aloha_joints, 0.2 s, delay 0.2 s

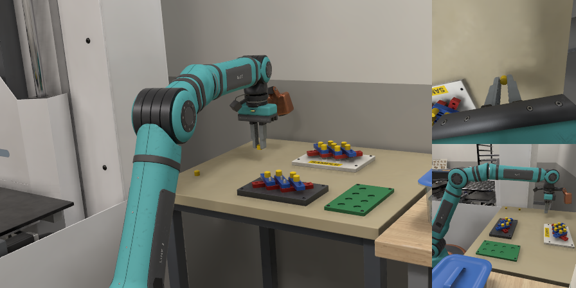R joints -24 23 70 0 86 12, 818 341 52, 0 0 -100, -21 98 0, 15. Camera -495 -1001 549, 63 74 -25, 74 -66 -8
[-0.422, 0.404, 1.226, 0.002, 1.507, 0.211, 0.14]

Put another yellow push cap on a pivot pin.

[-0.352, 0.248, 1.388, 0.002, 1.503, 0.141, 0.00]
